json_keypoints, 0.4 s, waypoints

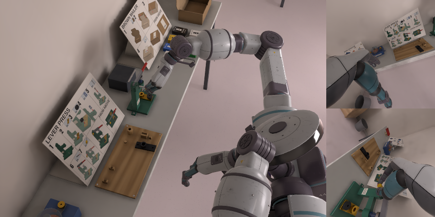R 644 -492 171, 56 -19 -81, 31 95 -1, 4, tips 22 41 153, 25 73 155, 9 56 79. L 391 88 346, 0 0 -100, -100 0 0, 119, tips 21 14 152, 30 -130 154, 6 -130 154. Base. Camera 497 734 1460, 4 -65 -76, -100 -6 -1
{"right": {"points": [577.5, -469.0, 268.4, 640.8, -503.1, 171.6, 648.1, -480.5, 171.4], "thumb": [21.6, 40.5, 152.9], "index": [24.5, 73.5, 155.0], "middle": [8.8, 55.8, 79.1]}, "left": {"points": [391.4, 87.7, 465.8, 321.9, 87.7, 345.8, 460.9, 87.7, 345.8], "thumb": [21.5, 13.6, 151.9], "index": [29.9, -129.6, 153.6], "middle": [5.8, -130.2, 154.5]}, "base": [0.0, 0.0, 0.000]}

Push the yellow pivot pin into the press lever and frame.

{"right": {"points": [587.6, -472.5, 270.9, 652.3, -503.8, 174.3, 658.4, -484.7, 174.3], "thumb": [22.7, 49.6, 150.2], "index": [25.8, 64.0, 152.2], "middle": [8.8, 54.9, 79.6]}, "left": {"points": [391.3, 87.7, 466.0, 321.8, 87.6, 346.1, 460.8, 87.7, 346.0]}, "base": [0.1, 0.0, 0.000]}
